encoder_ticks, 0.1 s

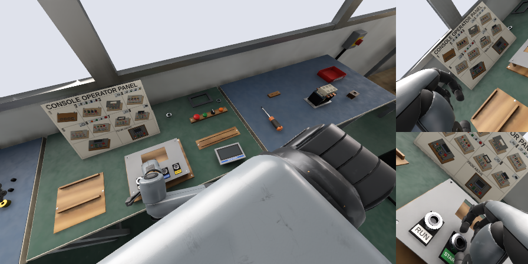R joints 3 16 -68 106 -28 -83 76, 373 30 62, 2 -2 -100, 100 -9 2, 19, tips 17 22 108, 26 71 109, 6 44 74, -13 40 66. L joints 50 129 -73 137 109 -22 -9, 420 393 291, 0 0 -100, -91 42 0, 19, tips 18 -21 108, 26 -70 109, 6 -44 75, -13 -40 67. Torso joints 824. Base. Head -33 57. Camera 109 -37 715, 45 -29 -84, -54 -84 0
2083,2229,1274,3257,1725,1099,2913,19,17,22,108,26,71,109,6,44,74,-13,40,66,2614,3519,1222,3612,3283,1801,1943,19,18,-21,108,26,-70,109,6,-44,75,-13,-40,67,824,0,0,2048,1676,2700

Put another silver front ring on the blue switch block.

2089,2248,1300,3290,1750,1097,2879,24,17,19,108,26,74,109,6,44,74,-13,40,66,2613,3518,1224,3613,3280,1801,1947,19,18,-22,108,26,-70,109,6,-44,74,-13,-40,67,824,0,0,2048,1677,2700
